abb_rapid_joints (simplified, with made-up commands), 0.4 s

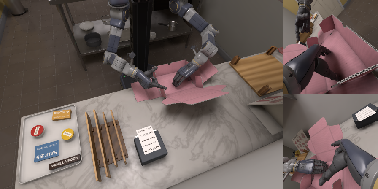R joints 40 42 -35 89 75 -66 45, 585 -125 944, 5 96 -27, 99 -9 -12, 82, tips 17 -30 115, 21 106 124, 5 28 82, -8 23 86, -18 29 90. L joints 26 72 -67 70 90 -75 -57, 559 45 835, 15 -2 -99, 2 100 -1, 92, tips 14 7 124, 20 -100 126, 4 -100 125, -13 -100 122, -28 -100 105. Torso joints 439. Base. Camera 1029 -406 1567, -52 20 -83, 33 94 3
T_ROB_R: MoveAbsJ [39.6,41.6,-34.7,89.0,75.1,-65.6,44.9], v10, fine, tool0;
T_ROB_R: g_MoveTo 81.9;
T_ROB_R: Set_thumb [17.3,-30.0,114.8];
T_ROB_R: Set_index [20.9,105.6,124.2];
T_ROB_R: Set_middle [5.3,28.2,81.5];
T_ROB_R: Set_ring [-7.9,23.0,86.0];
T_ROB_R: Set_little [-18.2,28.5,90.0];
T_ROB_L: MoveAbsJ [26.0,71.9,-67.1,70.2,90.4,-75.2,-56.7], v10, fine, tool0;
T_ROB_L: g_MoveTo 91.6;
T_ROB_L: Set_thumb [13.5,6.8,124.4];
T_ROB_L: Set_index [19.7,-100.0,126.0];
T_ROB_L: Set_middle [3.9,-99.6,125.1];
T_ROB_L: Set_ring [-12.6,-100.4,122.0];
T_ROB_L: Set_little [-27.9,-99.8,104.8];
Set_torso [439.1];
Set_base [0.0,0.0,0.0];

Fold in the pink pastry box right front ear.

T_ROB_R: MoveAbsJ [38.5,36.6,-35.8,88.1,73.6,-62.6,40.7], v150, fine, tool0;
T_ROB_R: g_MoveTo 83.1;
T_ROB_R: Set_thumb [17.3,-30.4,114.4];
T_ROB_R: Set_index [21.5,105.4,124.3];
T_ROB_R: Set_middle [5.2,30.9,75.2];
T_ROB_R: Set_ring [-7.8,23.8,79.4];
T_ROB_R: Set_little [-15.0,27.6,83.9];
T_ROB_L: MoveAbsJ [25.5,70.9,-68.0,68.9,89.8,-74.9,-57.7], v30, fine, tool0;
T_ROB_L: g_MoveTo 76.5;
T_ROB_L: Set_thumb [15.4,-1.1,126.2];
T_ROB_L: Set_index [20.6,-98.6,126.1];
T_ROB_L: Set_middle [4.5,-97.9,125.7];
T_ROB_L: Set_ring [-12.5,-99.9,121.9];
T_ROB_L: Set_little [-27.7,-99.8,104.7];
Set_torso [438.1];
Set_base [0.1,0.1,0.0];
